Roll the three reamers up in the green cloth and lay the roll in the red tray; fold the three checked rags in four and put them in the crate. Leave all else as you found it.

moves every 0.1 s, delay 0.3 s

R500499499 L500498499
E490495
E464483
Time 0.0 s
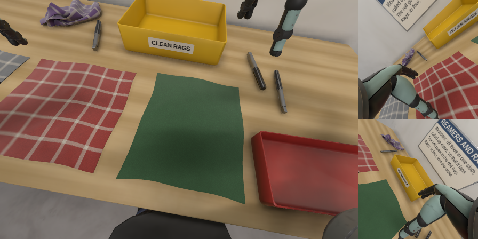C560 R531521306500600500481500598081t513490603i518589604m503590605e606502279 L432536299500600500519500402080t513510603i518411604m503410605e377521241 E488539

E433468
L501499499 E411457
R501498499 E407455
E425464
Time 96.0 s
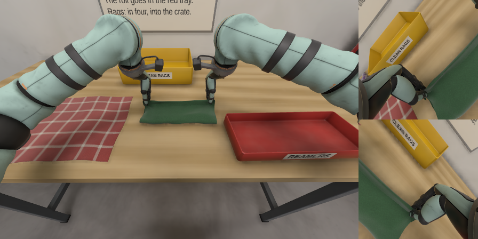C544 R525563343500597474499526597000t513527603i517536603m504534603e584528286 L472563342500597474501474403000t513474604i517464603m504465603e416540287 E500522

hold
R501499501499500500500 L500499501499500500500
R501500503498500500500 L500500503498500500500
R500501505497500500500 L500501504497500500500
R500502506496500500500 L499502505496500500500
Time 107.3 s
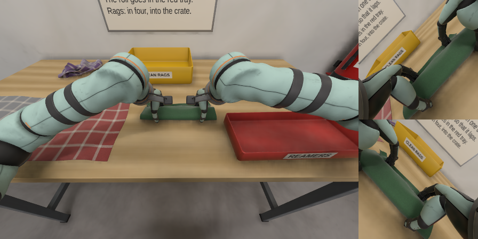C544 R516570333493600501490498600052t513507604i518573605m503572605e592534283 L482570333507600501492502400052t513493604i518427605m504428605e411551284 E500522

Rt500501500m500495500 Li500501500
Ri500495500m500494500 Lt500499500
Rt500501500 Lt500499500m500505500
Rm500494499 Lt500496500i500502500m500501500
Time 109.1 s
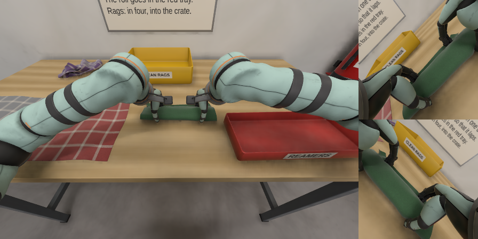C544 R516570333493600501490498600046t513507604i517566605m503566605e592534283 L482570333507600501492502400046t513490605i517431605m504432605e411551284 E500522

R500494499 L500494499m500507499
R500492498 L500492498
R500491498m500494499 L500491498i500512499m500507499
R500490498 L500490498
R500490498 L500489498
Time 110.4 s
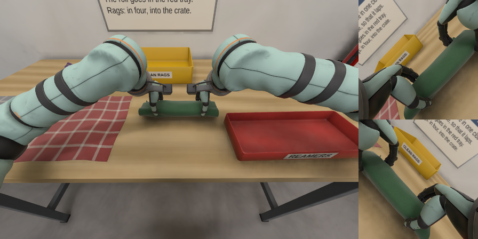C544 R516563333493600501490498600046t513507605i517566605m503565606e592530282 L482563333507600501492501400045t513490605i518431605m503432605e411547285 E500522

L500496498
R500497498
hold
hold
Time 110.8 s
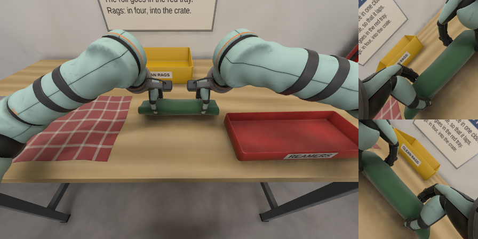C544 R517561333493600501490498600046t513507605i517566605m503565606e592529282 L482562333507600501492501400045t513490605i518431605m503432605e411545285 E500522

hold
R500490497t501522497i500486498m501492498 L500489497t501480496i499514498m500508498
R500482494t501523497i500485498 L500481495t501478496i499515498
R501477490t501524496i500485497 L501477491
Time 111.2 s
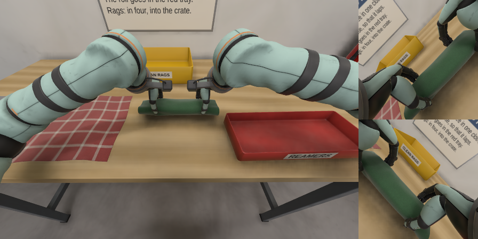C544 R517561333493600501490498600046t513507605i517566605m503565606e592529282 L482561333507600501492501400045t513490605i518431605m503432605e411545285 E500522

R503477487 L503477487
R505481484 L505481483t501477496m500508499
R507485480 L507486480
R508488477 L508488477
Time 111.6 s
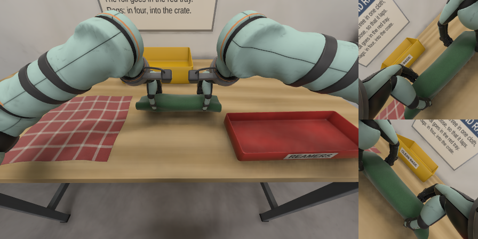C544 R517554330493600501490498600045t514507605i517565605m504565606e592525281 L482554330507600501492501400045t513490605i517432605m503433605e412541285 E500522

R510490474m500491498 L510489474i500515498m501509498e504490500
R510492472 L511492472e506491501
R510494473 L510494472
R510497474i500485497 L509496474
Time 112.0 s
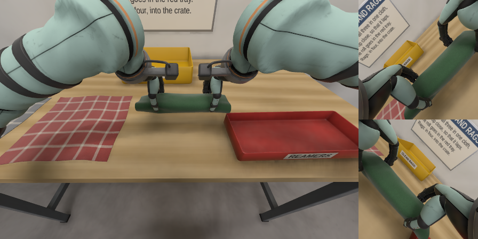C544 R520549322492600501490498600045t514507605i517565605m504565606e596521278 L486549322507600501492502400045t513490605i517432605m503433605e412533284 E500522

R509497475 L509497476
R507497480 L507497479
R505497485 L505497484
L502498492
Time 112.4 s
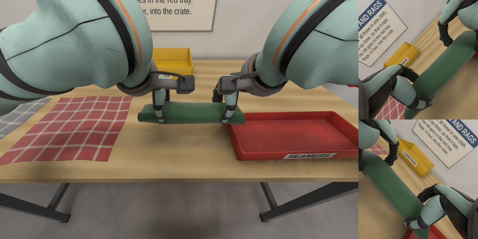C544 R525549311492600502490498600045t514507605i517565605m503565606e602518272 L490548310507600501492502400045t513490605i518432606m504433605e413528284 E500522

R500497497
hold
hold
Ri500485497
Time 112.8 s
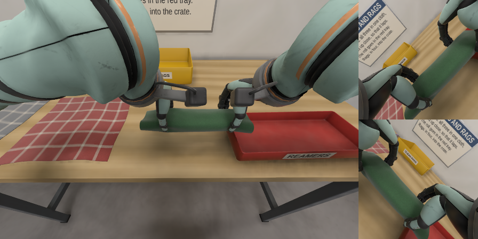C544 R527549306492600501490498600045t514507605i517564605m503565606e605516269 L492549305507600501492502400045t513490605i518432606m504433605e415524284 E500522

hold
hold
R499497498
hold
hold
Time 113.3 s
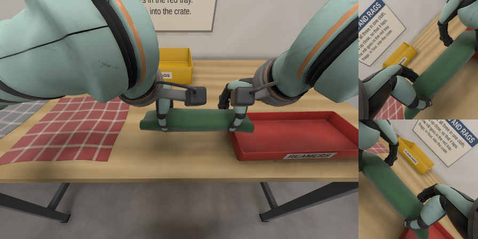C544 R527548306493600501490498600045t514507605i518564605m503565606e605516269 L492549305507600501492501400045t513490605i518432606m504433605e415524284 E500522

hold
L500497498
B500499500
B500493500
B500482500
B500470501
B500459501
B500450501
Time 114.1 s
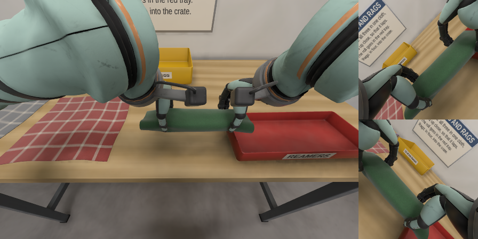C544 R527548306493600501491498600045t514507605i518564605m503565606e607516269 L492549305508600501492501400045t513490605i517432606m504433605e416524284 E500522

B500444502
B500440502
B501438501
B501440501
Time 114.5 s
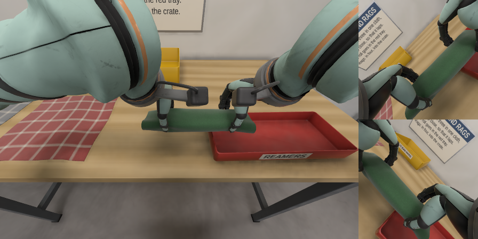C544 R527548305493600501491498600045t514507605i518564605m503565606e606516268 L493549305508600501492501400045t513490605i517432606m504433605e416524284 E500522

B500444501
B500451501
B500460501
B500471501
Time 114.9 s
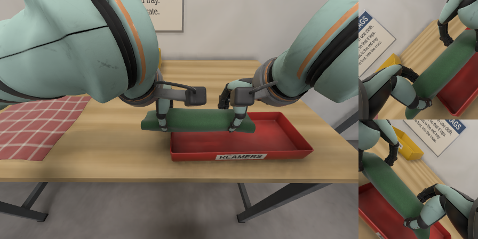C544 R527548306493600501490498600045t514507605i518564605m503565606e608516269 L492548305507600501492501400045t513490605i517432606m504433605e418524284 E500522

B500483500
hold
hold
hold
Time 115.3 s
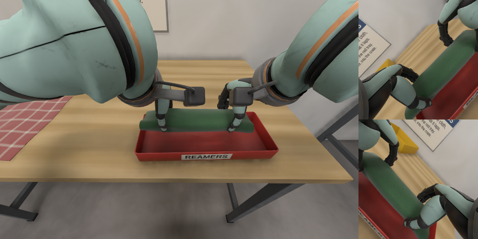C544 R526548306492600501490498600045t514507605i518564605m503565606e605516269 L492548305507600501492501400045t513490605i517432606m504433605e414524284 E500522

hold
hold
hold
hold
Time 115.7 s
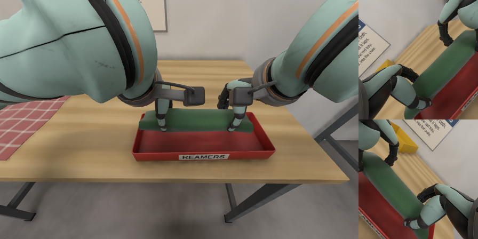C544 R526548305493600501490498600045t514507605i518564605m503565606e606516269 L492549305508600501492501400045t513490605i517432606m504433605e415524284 E500522

hold
hold
hold
hold
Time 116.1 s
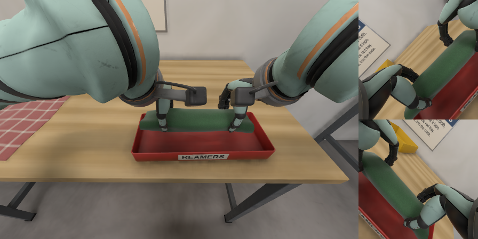C544 R527548306492600501491498600045t514507605i518564605m503565606e605516269 L492549305507600501492501400045t513490605i517432606m504433605e415524284 E500522

R501499496 L501499496
R502500493 L502501493
R504502491 L504502491
R505504490 L504503490
R504505491 L504504491
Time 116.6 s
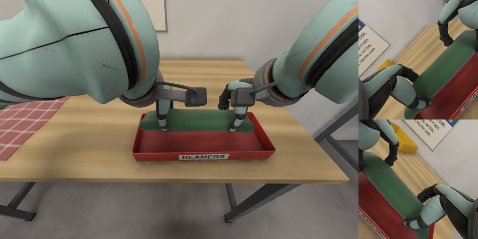C544 R527549305493600501490498600045t514507605i518564605m503565606e606516268 L492549305507600501492501400045t513490605i517432606m504433605e415524284 E500522

R503505492 L504505492
R503506494 L503506494
R503506496 L503507496
R502507497 L503507497
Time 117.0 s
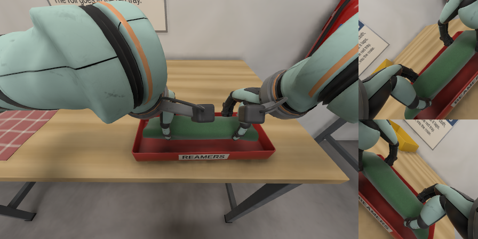C544 R529551302492600502490498600045t514507605i518564605m503565606e608517266 L494551302507600501492501400045t513490605i518432606m504433605e416523285 E500522

R502508498 L502508497
R501507499t500525496 L501508499
R500506501 L500506501
R499506504 L499505504
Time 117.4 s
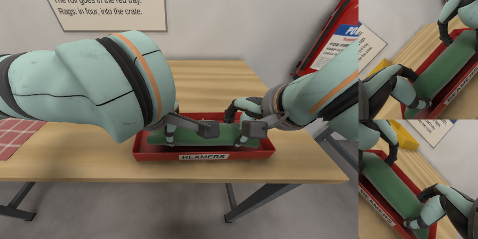C544 R530555300493600501490498600045t514507605i518564605m503565606e610518265 L496556300507600501492501400045t513490605i517432606m504433605e418525285 E500522

R499506507 L499505507e500517503
R500505508 L500505508
R500504508 L500505508
R499504507 L499505507
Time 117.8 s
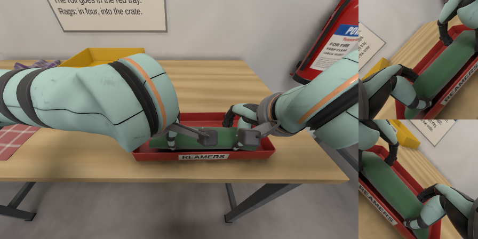C544 R531560302492600501490498600045t514507605i518564605m503565606e610521266 L496560301507600501492501400045t513490605i517432606m504433605e418528286 E500522

R499505506 L499504507
R499505506 L500504506
R499505506 L500505506
R499505506 L500505506
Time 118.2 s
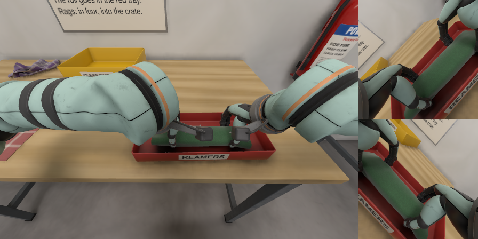C544 R531563306493600501490498600045t514507605i518564605m503565606e610524267 L496563305507600501492501400045t513490605i517432606m504433605e418533287 E500522

R500505506 L499505505
R500504504 L500504504
R499503502 L500502502
R499503501t500525496 L500501501
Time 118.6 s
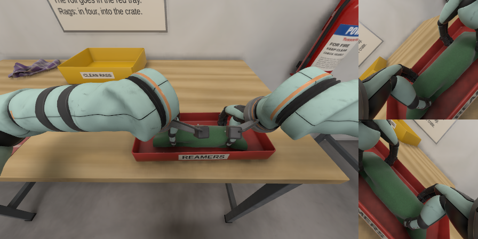C544 R531566309493600501490498600045t514507605i518564605m503565606e609526269 L496566309507600501492501400045t513490605i517432606m504433605e418537287 E500522

L500501501
hold
R500502500
hold
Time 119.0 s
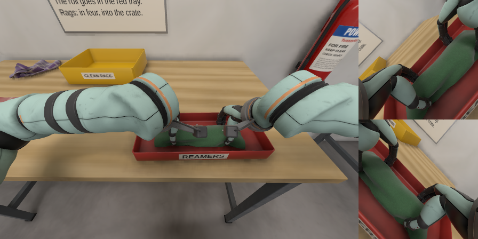C543 R531568311493600502490498600045t514507605i518564605m503564605e609528270 L496569311507600501492502400045t513491605i517432606m504433605e418540289 E500522

R500503499t500525496i499486498 L500501500
R500502499t500518498i499492499m500497499 L500500499t501483498i500509499m500504499
R500501499t499506500i500504501m500506500 L500499499t500497500i500499500m500496500
R500500499t499497500i500512500m500512500 L500498499t500506500i500492500m500491500
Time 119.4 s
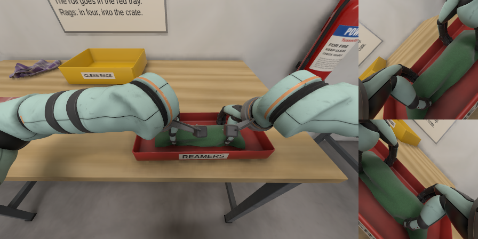C543 R531568312492600502490497600045t514507605i518564605m503564605e609528270 L496569311507600501492502400045t513491605i517433606m504434605e418540288 E500522

R499498498t499495500i500512500m500512500 Lt500508500i500491500m500490500
Rt499493500 Lt500508499i500492499
Rt500496500i500503500m500503500 Lt500504500i500497500m500497500
Rt500499500 Lt500501500
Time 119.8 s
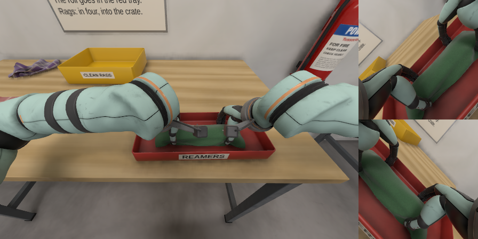C544 R531568311493600501490498600053t513507605i518572606m503572606e609528269 L496569311507600501492501400053t513493605i518428606m504428605e418540288 E500522

R500498499 Li500501500
Lt500499500
hold
R500499500
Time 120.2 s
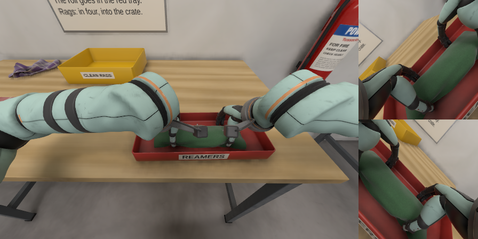C544 R531568311493600501490498600063t513501605i517577605m503577605e609528270 L496568311507600501492502400063t513499605i518423605m504423605e418539288 E500522

hold
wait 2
R500492498 L499489498
R500486497 L499480497
R500481497500501500500 L497475497500500501500e501487499
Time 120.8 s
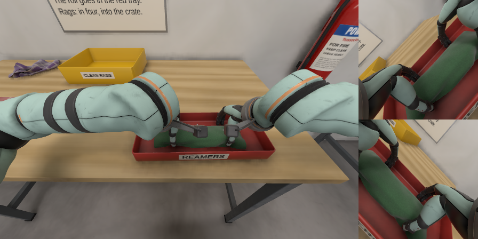C544 R531568311493600501490498600063t513502605i517577606m503577605e609528269 L496568311507600501492501400062t513498605i518424605m504423605e418539288 E500522

R501478497 L495473498501500502500
R503477498500502499500 L488473499501498503500
R505478499501504497500 L481474500500496503500
R508478500501505496500 L475478501500495504500
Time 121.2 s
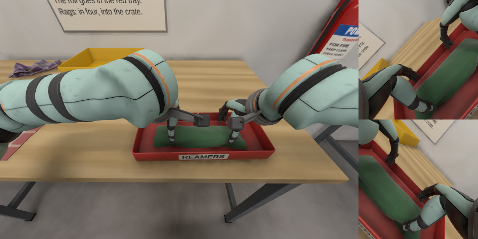C544 R531563310493600501491498600063t513502605i517577606m503577605e609525269 L496562310507600501492501400062t513498605i518424605m504423605e418534287 E500522

R512479501500504496500 L472483502500495504500
R514483501500503497500 L472488502e481499491
R515487502500503498500 L472491502e478507491
R518490504500502498500 L470493504501500501500e476508489
